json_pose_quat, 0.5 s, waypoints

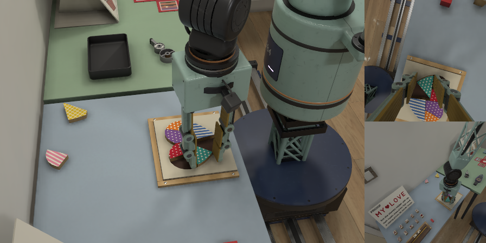R 438 430 836, 0 0 -100, 99 14 0, 45. Base. Camera 586 990 1511, -12 -69 -71, -99 17 1
{"arm": {"position": [0.438, 0.430, 0.836], "rotation": [0.001, 0.656, 0.755, 0.000], "gripper": 0.045}, "base": [0.000, 0.000, 0.000]}

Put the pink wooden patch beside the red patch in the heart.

{"arm": {"position": [0.438, 0.430, 0.841], "rotation": [0.001, 0.656, 0.754, 0.000], "gripper": 0.047}}
